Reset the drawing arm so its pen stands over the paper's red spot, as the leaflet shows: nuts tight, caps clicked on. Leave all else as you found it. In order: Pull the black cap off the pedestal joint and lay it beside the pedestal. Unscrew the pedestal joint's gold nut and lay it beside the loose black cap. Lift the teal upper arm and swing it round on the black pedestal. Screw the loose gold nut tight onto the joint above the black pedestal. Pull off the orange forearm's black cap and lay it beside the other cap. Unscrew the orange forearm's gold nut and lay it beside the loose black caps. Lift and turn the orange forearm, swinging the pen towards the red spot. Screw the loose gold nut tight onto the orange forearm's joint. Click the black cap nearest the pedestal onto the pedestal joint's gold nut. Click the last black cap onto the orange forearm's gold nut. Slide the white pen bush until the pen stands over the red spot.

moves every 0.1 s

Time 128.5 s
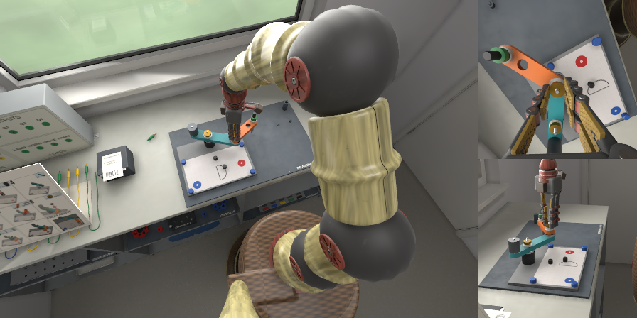C565 R501683365500600500497500400027e530542293

R501498499500442500500
R501498499500444500500
R501496499500456500500
R501495499500471501500
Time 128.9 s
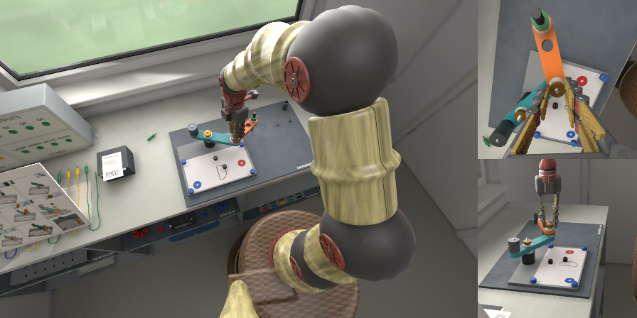C565 R501683365500600500565500424027e530542293

R501495499500486501500
hold
hold
hold
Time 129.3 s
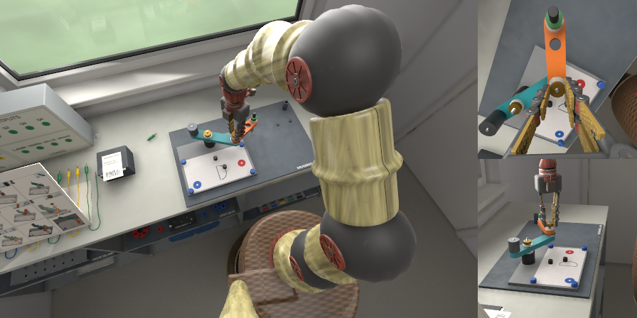C565 R501682365500600500574500433027e530542293

R501489499
R501480499
R498477496
R493483490
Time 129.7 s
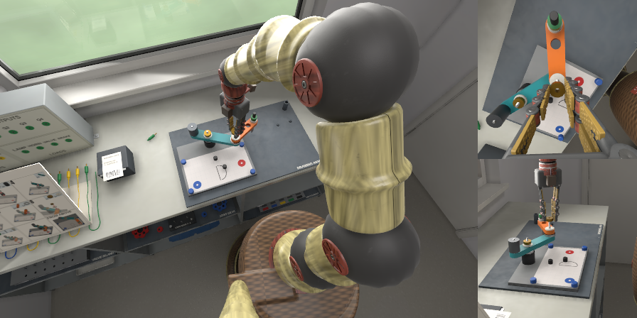C565 R500676365500600500574500433027e532540290

R483491480
R474496471
R467499463
R464498460
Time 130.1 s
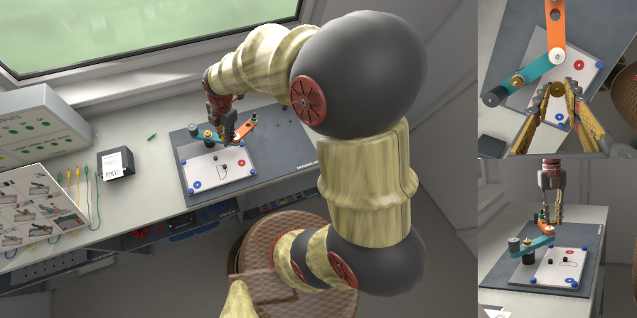C565 R489674353500600501574500433027e530538284

R464498460
R468500463
R475506471
R481514479
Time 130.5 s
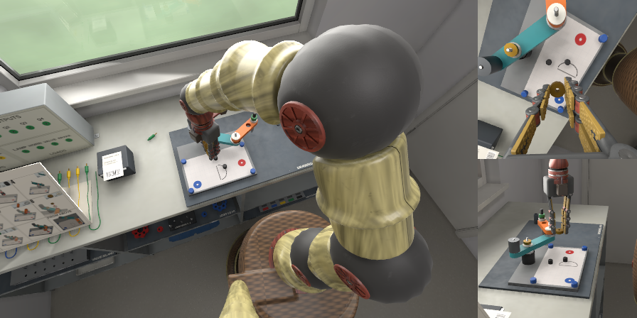C565 R477676341500600501574500433027e526537279

R490528487
R495539494
R500548498
R501550499
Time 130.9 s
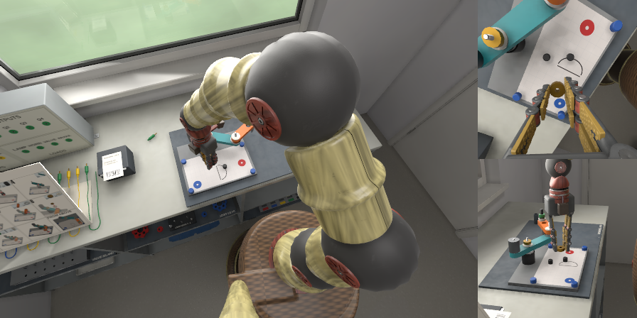C565 R474693339500600499574499433027e519542285

R502546499
R502538499501500500500
R502526499
R502517499
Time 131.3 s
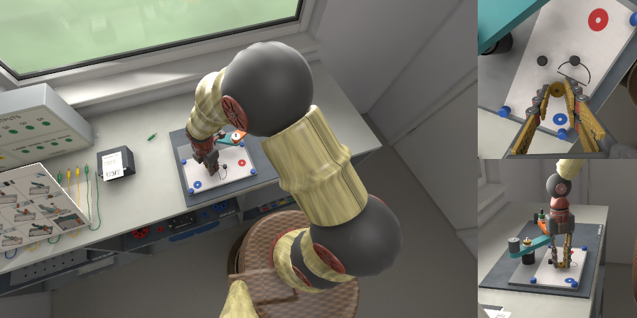C565 R475707338500600500574499433027e512550292

R501507499
hold
hold
R501500499500500500515
R501500499500500500512
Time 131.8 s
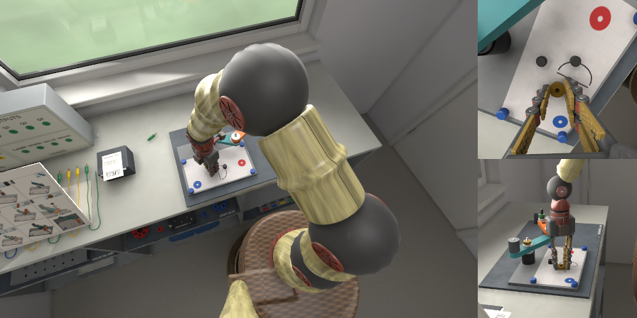C565 R474709338500600500574500433027e511552293

hold
hold
hold
hold
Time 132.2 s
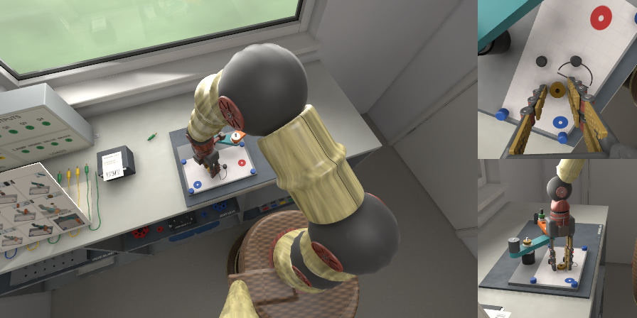C565 R474709338500600500574500433039e511552294

R502492499
R501481499
R501467500500500500514
R500455499
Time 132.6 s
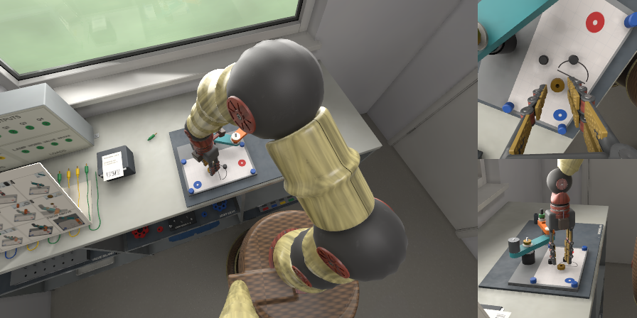C565 R475701338500600500574500433039e514548290

R501449499
R501447499
R502453501
R504461503
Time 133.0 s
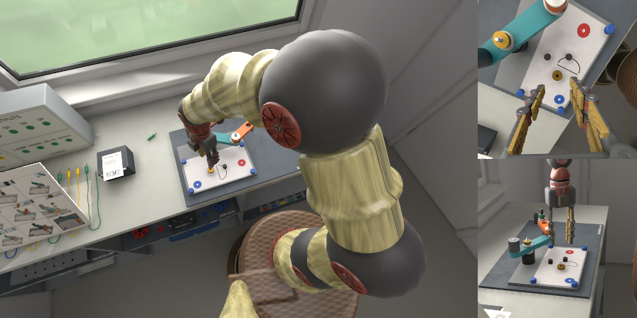C565 R475681339500600500574500433052e522540281

R510472509499500500500
R517482516
R525491525
R532496532
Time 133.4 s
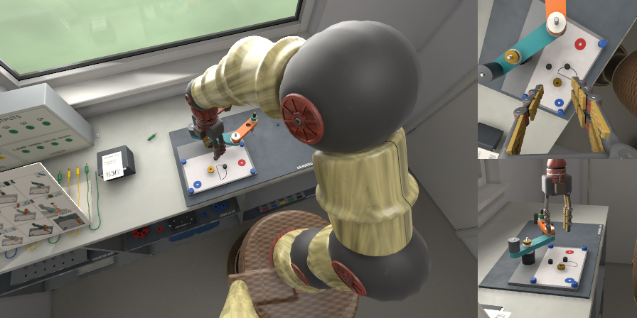C565 R482675346500600499574500433053e527537280

R537498537
R538498538
R537499536
R533499532
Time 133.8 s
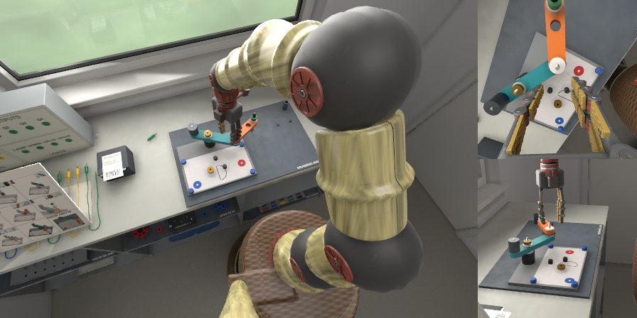C565 R496675361499600499574500433053e530539286

R527499526
R521498520
R514498512
R507498505
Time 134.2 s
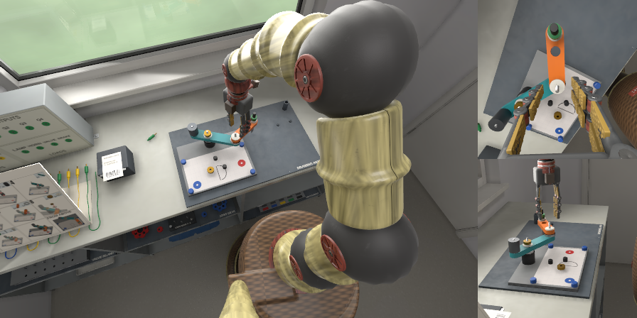C565 R504675368500600499574500433053e532540291

hold
hold
R501509499500500501500
R501520499499500502500
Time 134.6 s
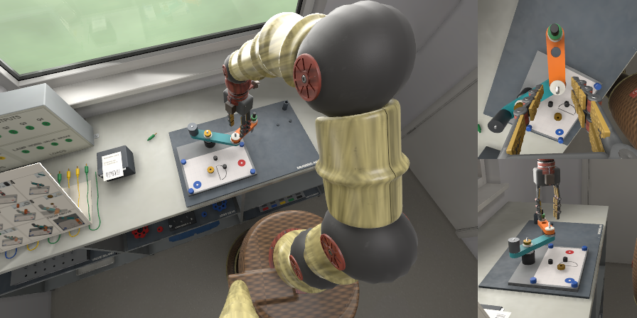C565 R504676368500600500574500433053e532540292

R501527499497500502500
R501525500497500502474
R501520500
R501514499
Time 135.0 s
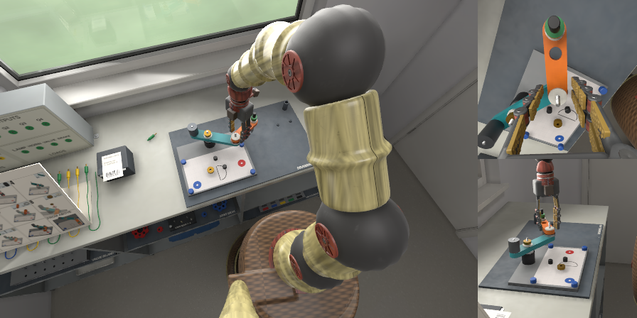C565 R504688368497600496574499433053e531545298

R501506498501500501500
R501501498
hold
hold
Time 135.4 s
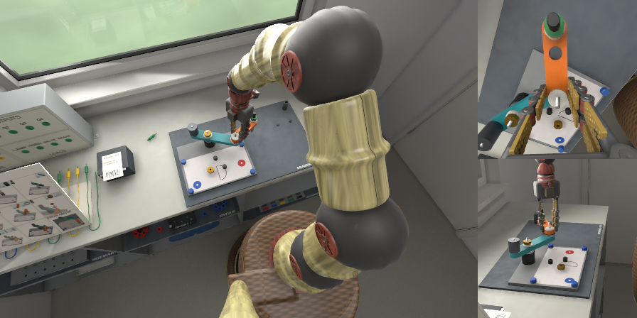C565 R504689368497600496574500433038e531546300

hold
hold
hold
R501497499502500498500
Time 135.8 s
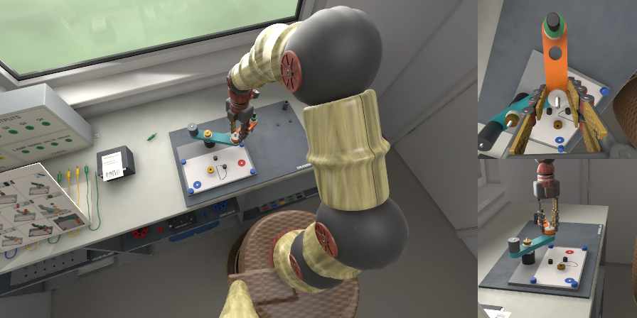C565 R504689368497600496574500433037e531546300

R500496498504500497500
R500492498
R501488499502501499500
R501487499
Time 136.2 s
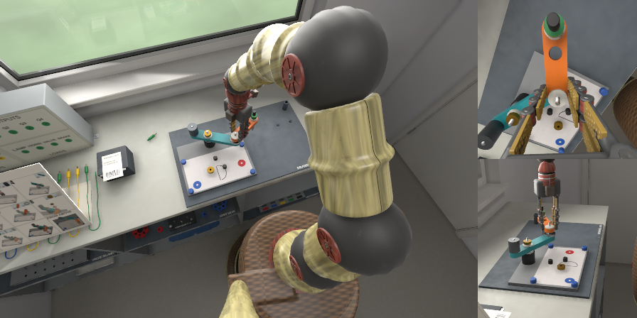C565 R503686368500600500574500432037e530544297

R501488499500500500500
R501492499
hold
R501498499
hold
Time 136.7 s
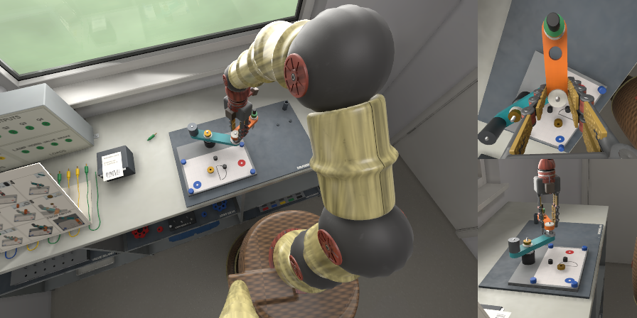C565 R503684368500600500574500433037e531543295

hold
hold
R502498499500502500500
R502498499500506500500
R502498498500512500500
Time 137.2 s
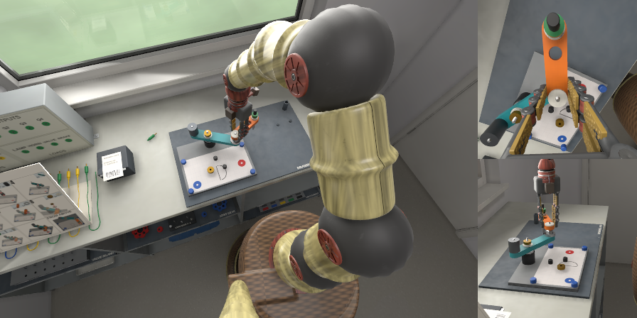C565 R504684368500600499572500430037e531543295

R503498497501517500500
R503498497501519500500
R503498497500520500500
R502498497500520500500
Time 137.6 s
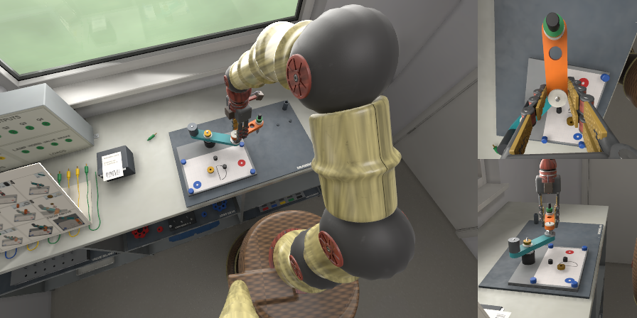C565 R504684367500600500549500413037e531543295

R502498497500520499500
R502498496500520499500
R502498496500520500500
R502498496500520500500
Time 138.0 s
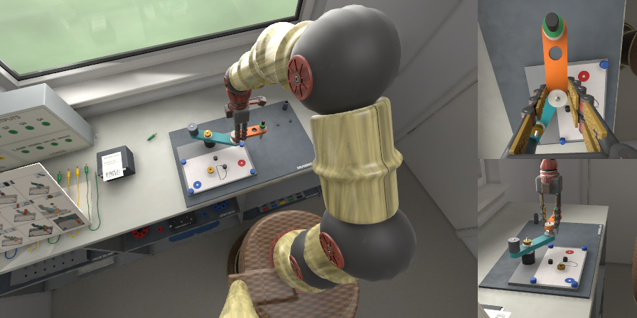C565 R505684366500600500523500403037e531542294

R502498497500520500500
R502498497500520500500
R501498496500520500500
R501498496500520500500
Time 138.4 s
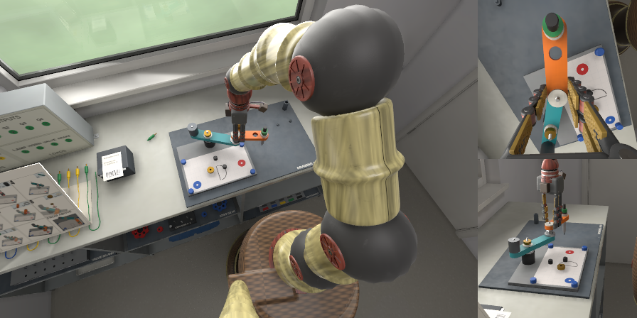C565 R505684365500600500498500400037e532542293

R501498496500520500500
R501498497500520500500
R500498497500520500500
R500499497500520500500
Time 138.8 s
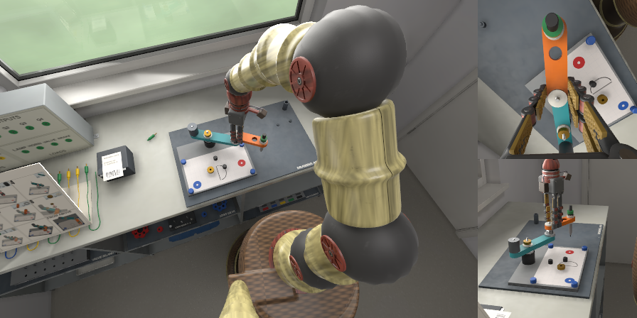C565 R504684364500600500470500405037e532542293

R500499496500520500500
R500498496500520500500
R500497497500520500500
R500498497500520500500
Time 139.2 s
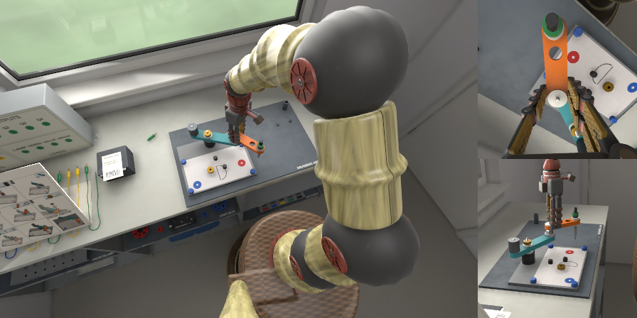C565 R504684363500600500442500419037e532542292

R500499497500520500500
R499499497500520499500
R499498497500520499500
R499498497500520500500
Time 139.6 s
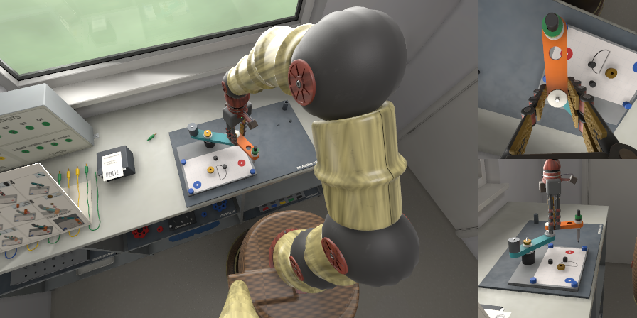C565 R503684362501600500422501438037e531542292

R499498498500520501500
R499498498499520500500
R499498498499520500500
R499498498500516500500
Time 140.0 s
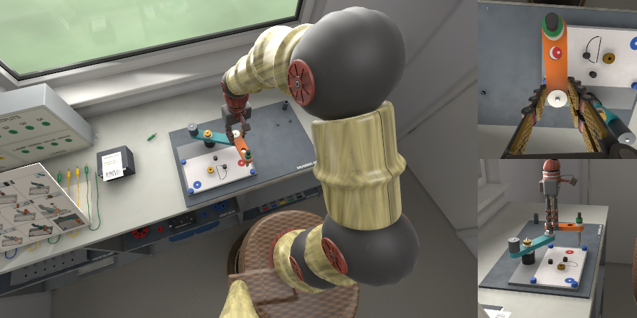C565 R502684362500600500409500459037e531542292

R500498498500512500500
R501498498500506500500
R501498499500503500500
hold
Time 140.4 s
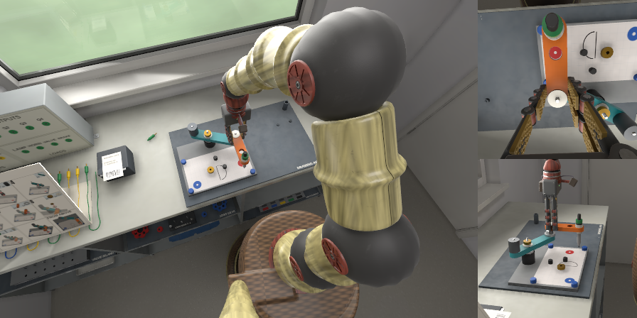C565 R502684362500600500405500470037e531542291

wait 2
R501500500
R502502500500499500500
R502504500500498500500
R502503500500498500500
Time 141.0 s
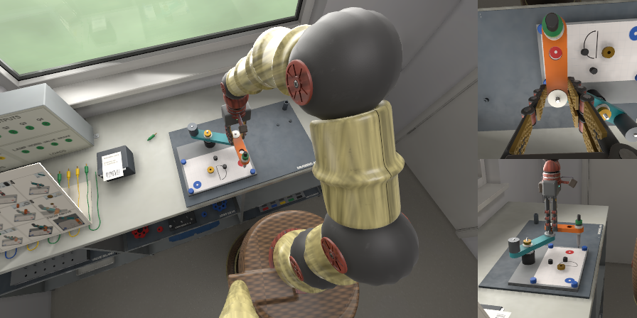C565 R502685362500600500405500469037e531542292

R501501499500501500500
R501500499500504500500
R501500499500503500500
R501500500500499500500
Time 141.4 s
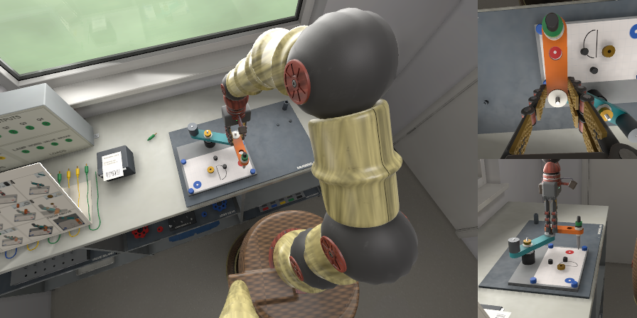C565 R502686362500600500404500471037e530543293

hold
hold
R501498499
hold
hold
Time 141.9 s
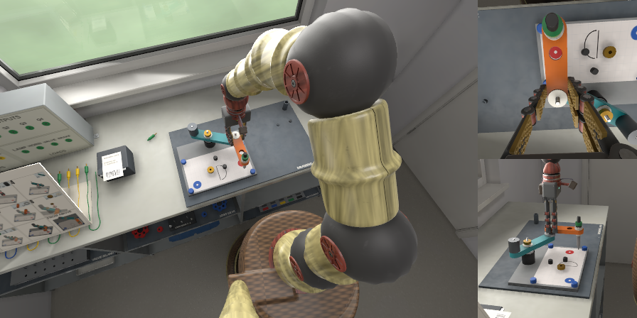C565 R502686362500600500405500470037e530543293

R501502499
R501505499
R501507499
R501505500
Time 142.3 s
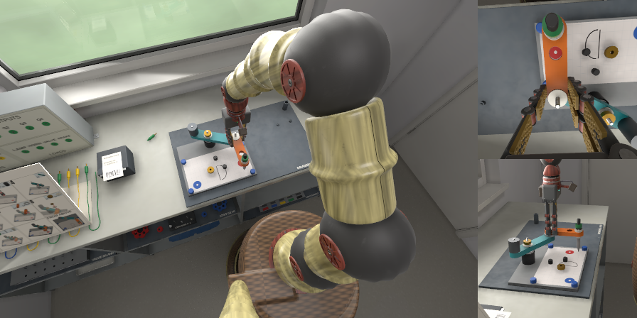C565 R502689362500600500405500470037e530544294

R501502499
hold
hold
R501502499500500500514
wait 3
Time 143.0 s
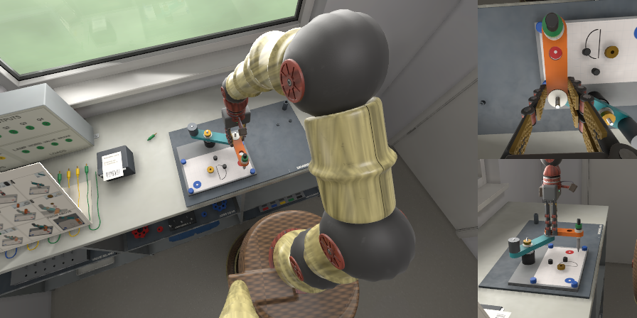C565 R502689363500600500405500469037e529544295

hold
hold
hold
R502497498
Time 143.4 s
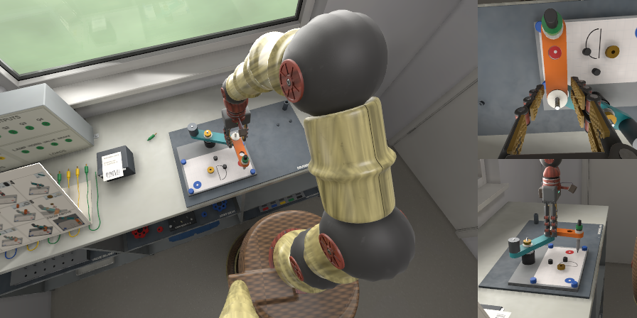C565 R502690362500600500405500469051e530544295

R502491498
R501480499
R501470499500496500492
R500465499500488500500
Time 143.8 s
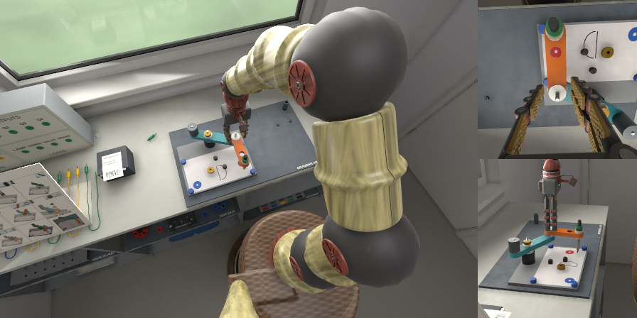C565 R502682362500600500406500466051e531541291

R497471495500482500500
R490480490500479500500
R480490481499479500500
R469496472499479500500
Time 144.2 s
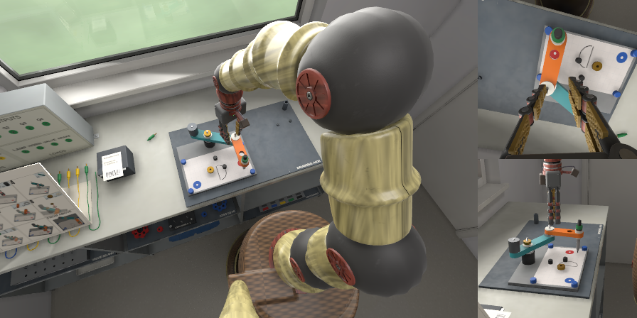C565 R496675357500600500419500441043e531538285

R462498465500480500500
R459499461500479500500
R462500464500479501500
R467503469499479501500
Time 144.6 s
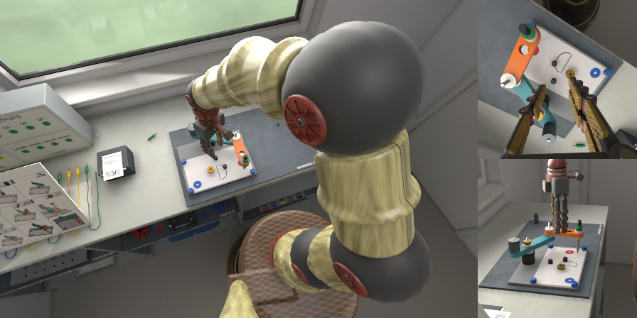C565 R480676344501600501440501420043e527537280

R476510477499480501500
R485521485499480501500
R493532492499479501500
R498539497500479501500
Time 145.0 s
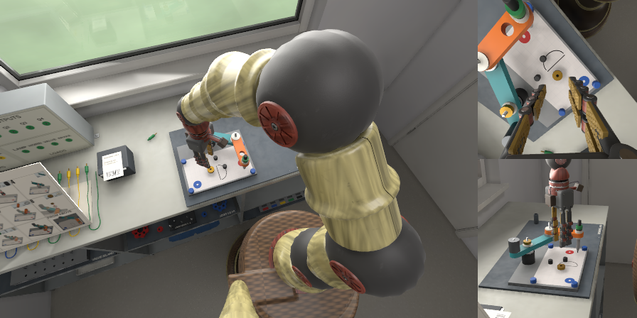C565 R474685339501600500465500406043e522540281

R500538499500479501500
R501531499500480501500
R502519499500484501500
hold
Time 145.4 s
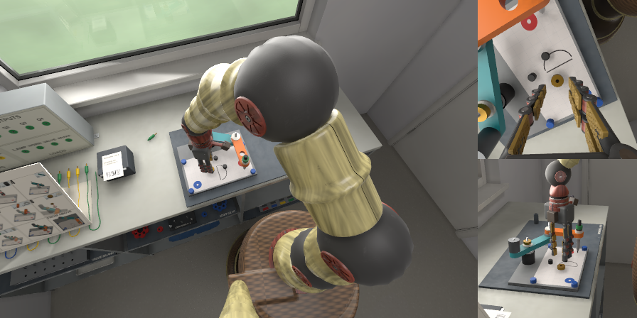C565 R474697338500600499489500401043e516545287

R502500499
hold
R501498499500500500500
hold
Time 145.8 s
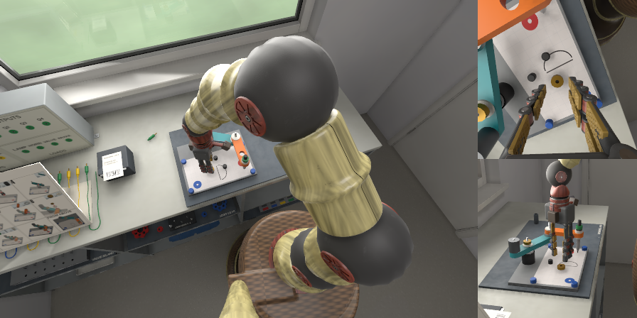C565 R474697338500600500489500401043e516546288

R501501500500498500500
R501512499500492500500
R502524499500486500476
R502528499500488500500
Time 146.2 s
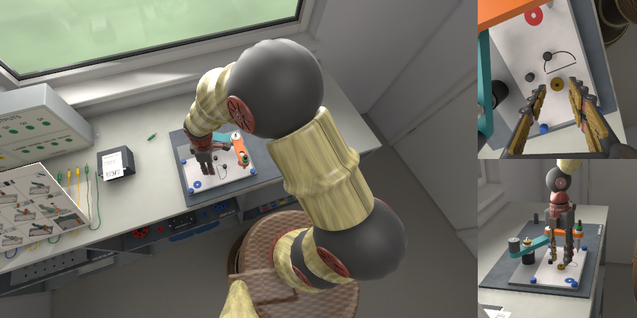C565 R474704338500600499502499400043e514548291

R501522500
R501511499501499501500
hold
hold
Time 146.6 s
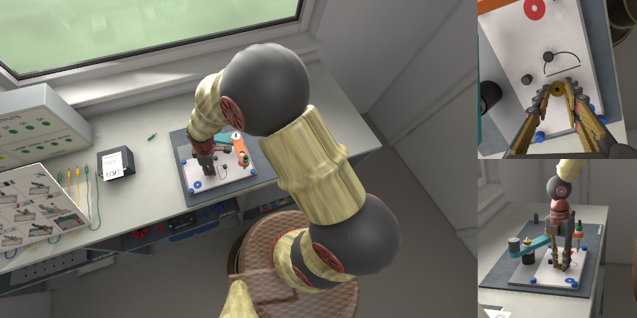C565 R474708338500600500504500400027e512551293

hold
hold
hold
hold
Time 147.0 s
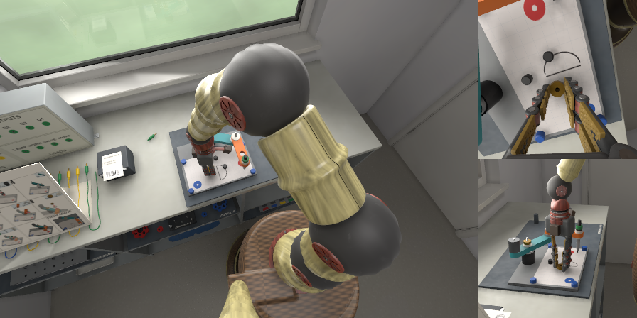C565 R474708338500600500504500400027e512551293

hold
R501487499
R501475499500499500500
R501460500500494500500
R502452498500488500500
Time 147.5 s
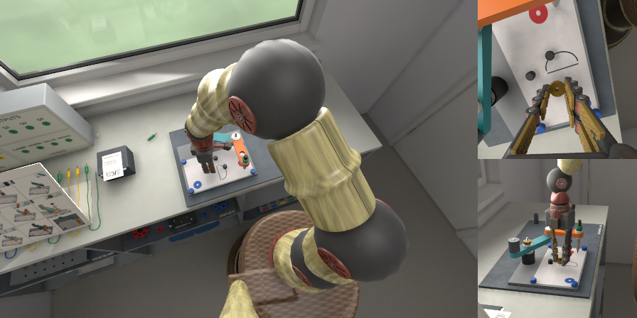C565 R474702338500600500505500400027e515547289

R501447499500485500500
R501449499499484500500
R502457502499484499500
R505465505499483499500
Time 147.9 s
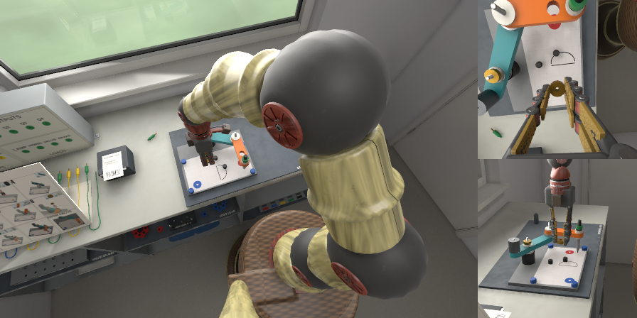C565 R474681339499600500528500404027e523539280

R512476512500483500500
R519485519500484500500
R528493527500484500500
R533497534500484500500
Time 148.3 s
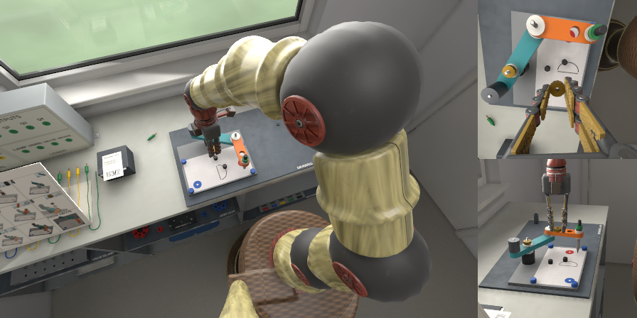C565 R479675344500600500546500411027e527537280

R536499537501484500500
R536498536501484499500
R532498531501484499500
R526499526501484499500
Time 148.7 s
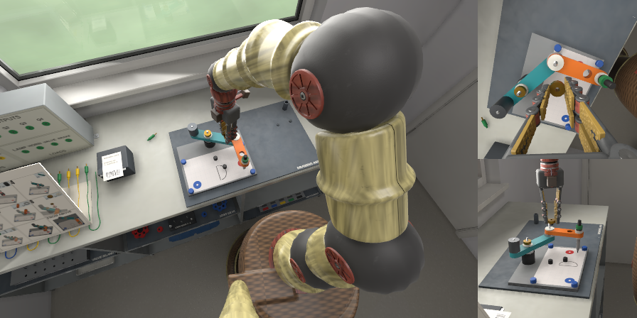C565 R495674360499600499567500426027e530539286

R519501519501484500500
R514501512501485500500
R508500506501491500500
hold
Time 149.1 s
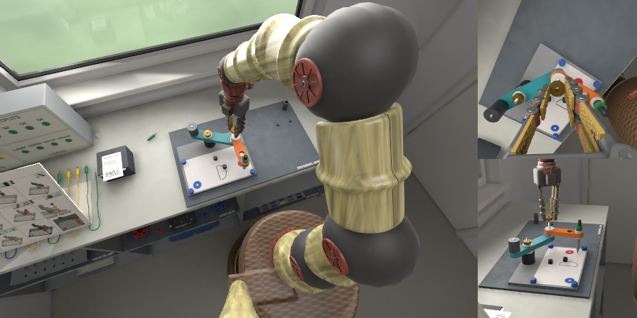C565 R500675366499600499580500440027e532540290

hold
hold
R503501500494500504500
R505504501489500508500
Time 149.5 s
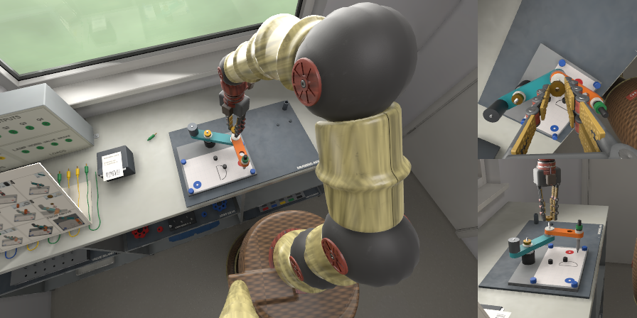C565 R501675366499600498580500440027e532540291

R505505502490500508500
R503504501
R501501497
R500499494
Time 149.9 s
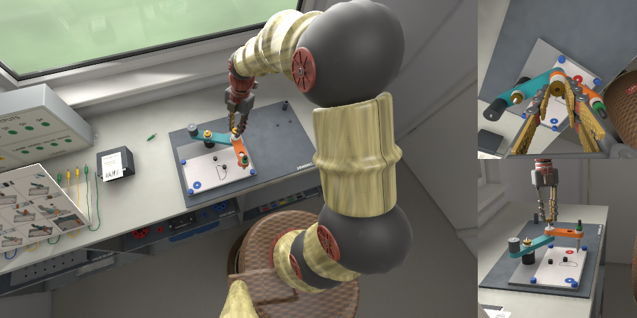C565 R501678366491599489580500440027e533542295

R498499495502500499500
R497499499503500498500
R498501499505500496500
R500502498506500495500
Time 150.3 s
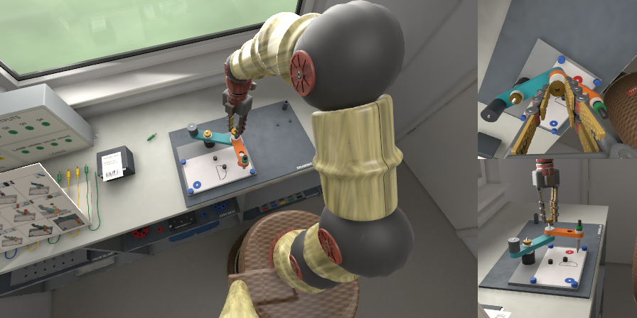C565 R501678366494599492580500440027e531542294

R501501498505500497500
hold
hold
R501503499502500499500
